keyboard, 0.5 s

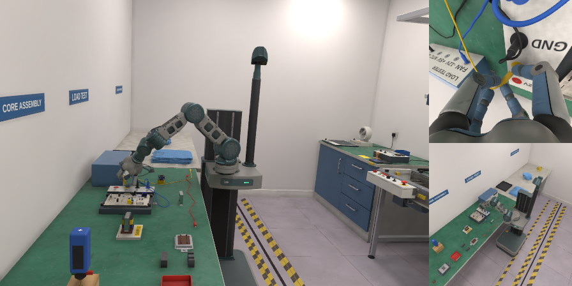R -442 517 1599, -50 76 41, -63 0 -77, 3, tips 0 -11 157, 43 0 158, 0 11 157, -32 0 157. Base. Camera 607, 1 18 98, 100 -6 0

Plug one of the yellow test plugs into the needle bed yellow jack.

> d12 r2 s10 k1 l1 x3
